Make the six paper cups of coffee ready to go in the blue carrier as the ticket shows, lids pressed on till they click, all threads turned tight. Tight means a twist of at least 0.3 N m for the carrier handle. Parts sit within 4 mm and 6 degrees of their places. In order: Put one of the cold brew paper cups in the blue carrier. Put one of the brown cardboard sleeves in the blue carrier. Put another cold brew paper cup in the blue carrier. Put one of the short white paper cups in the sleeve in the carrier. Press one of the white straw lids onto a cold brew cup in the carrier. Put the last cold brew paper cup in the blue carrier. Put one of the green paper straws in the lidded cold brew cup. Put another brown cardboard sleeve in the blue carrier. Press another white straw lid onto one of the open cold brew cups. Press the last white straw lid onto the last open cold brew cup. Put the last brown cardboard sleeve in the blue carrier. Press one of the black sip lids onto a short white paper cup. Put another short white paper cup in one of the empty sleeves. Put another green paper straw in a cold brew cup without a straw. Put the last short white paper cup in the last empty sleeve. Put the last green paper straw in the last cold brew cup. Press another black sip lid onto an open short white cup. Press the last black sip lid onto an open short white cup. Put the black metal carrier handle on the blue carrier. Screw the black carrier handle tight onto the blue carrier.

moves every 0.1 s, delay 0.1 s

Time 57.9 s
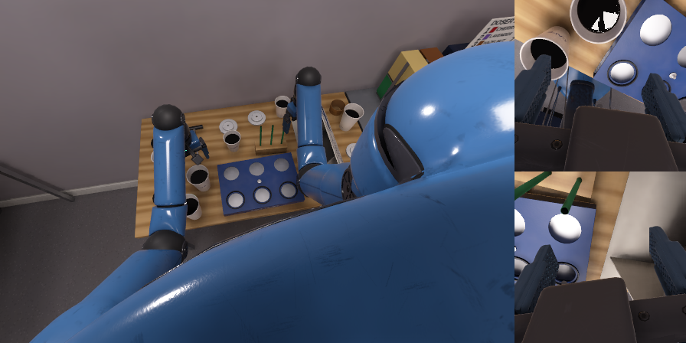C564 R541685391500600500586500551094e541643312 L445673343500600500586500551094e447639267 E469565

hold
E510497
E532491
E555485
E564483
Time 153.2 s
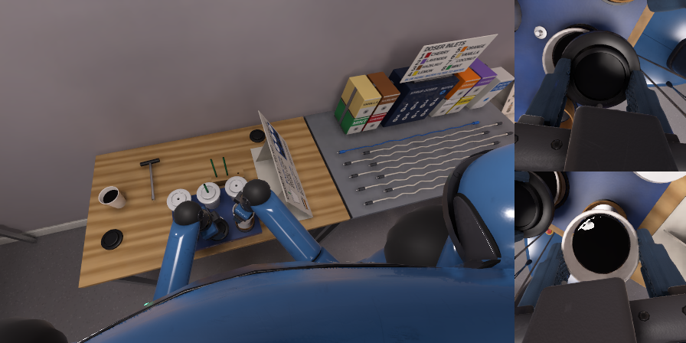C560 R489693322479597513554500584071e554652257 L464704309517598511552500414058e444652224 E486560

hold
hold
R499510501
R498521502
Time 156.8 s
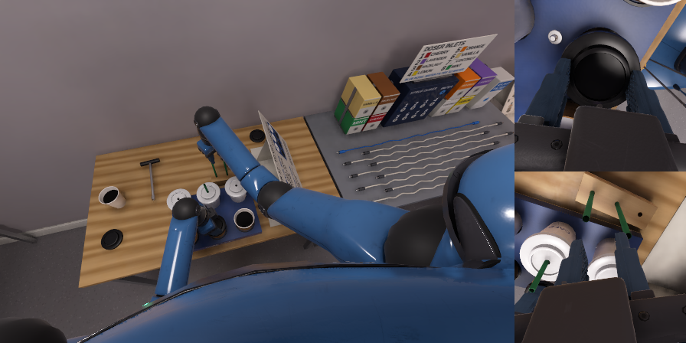C560 R459683373495600505572500569030e512630308 L460711315517598511552501414058e445652229 E486560

R490503504
R498501501500500500500
hold
hold
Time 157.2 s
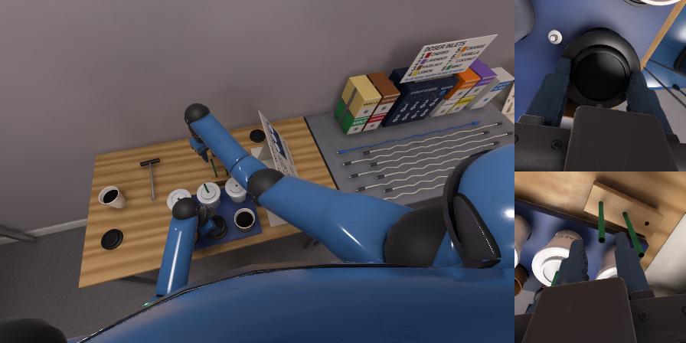C560 R455684375497600503572500569030e508624312 L460711315517598511552500414058e446652229 E486560

hold
hold
R499500501
hold
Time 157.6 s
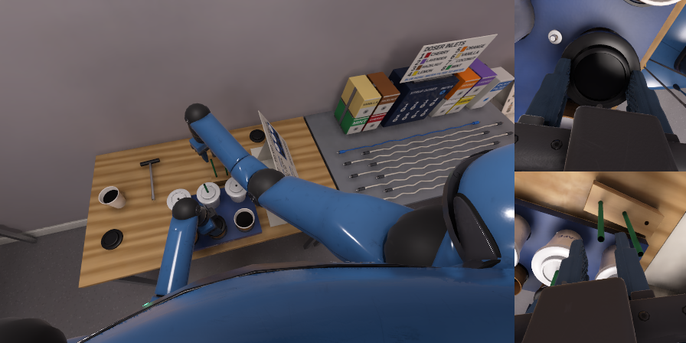C560 R455684375497600503572500569030e508624312 L460711315517598511552500414058e445652229 E486560

hold
hold
R500511500 L500500500500500500512
R500522500 L500499500
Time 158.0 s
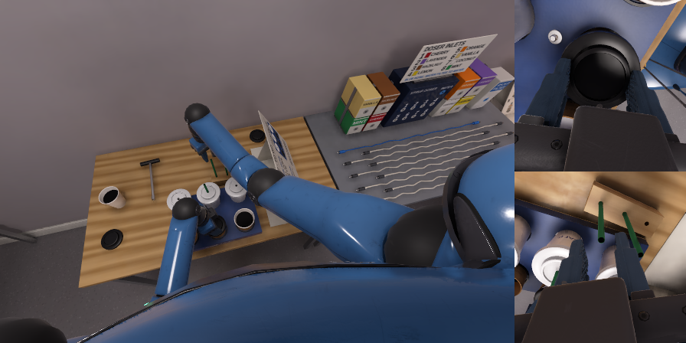C560 R455684375497600503572500569030e508624312 L460711315517598511552500414058e445652229 E486560

R500528500
R500529500
R500523500
R500514500500499500470 L500498500
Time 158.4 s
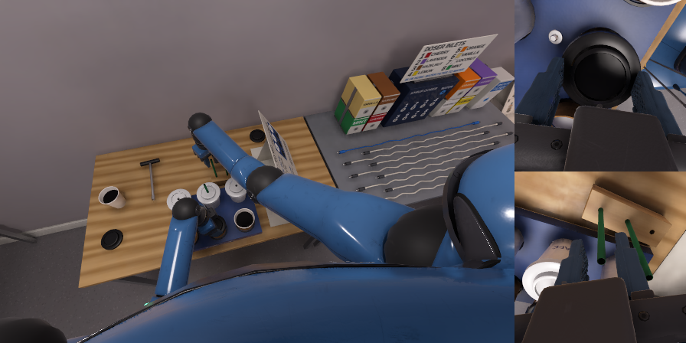C560 R455696375497600503572500569030e507622313 L460711315517598511552500414070e445652228 E486560

R500507500 L499492500
R500503500500500500500 L496485501500498500524
R500501500 L483480504500494500500
L469478507501489499500
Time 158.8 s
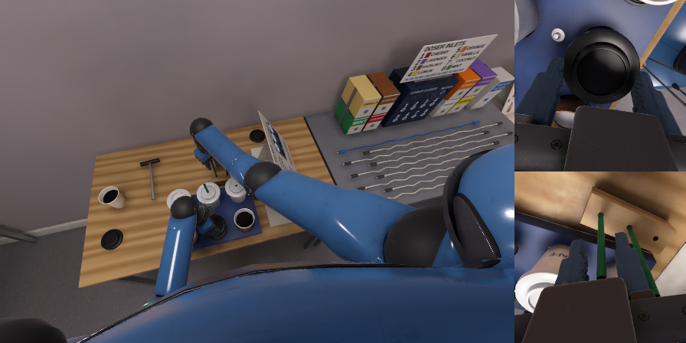C560 R455700375497600503572500570030e506620314 L459708315517598511553500415070e445652229 E486560

L460479509501486498500
L453481511501484499500
L450485513501483499500
R500498500 L450488515501482499500
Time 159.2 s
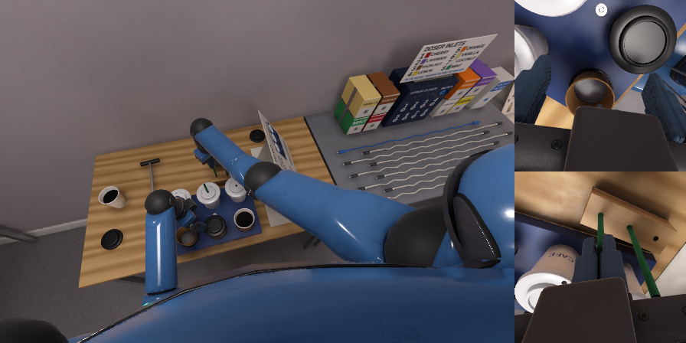C560 R455700375497600503572500570007e506620314 L443698319516597516568500427094e446652232 E486560

R500489500 L449492515501482499500
R500479500 L448495516502483500500
R500472500 L448498516502483500500
R500468499 L448500516501482500500
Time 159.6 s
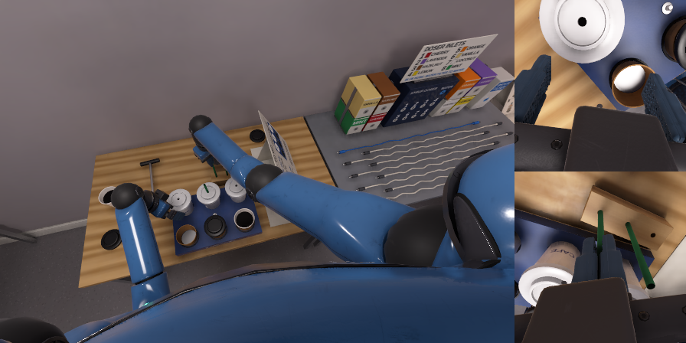C560 R455696375497600503572500570007e507622313 L420694326514597522585500448094e443652240 E486560

R496470495500503500500 L448501517501482500500
R489474489500506500500 L448502517502483500500
R480475479500509500500 L447503517502483500500
R472473471500513500500 L447504516502483500500
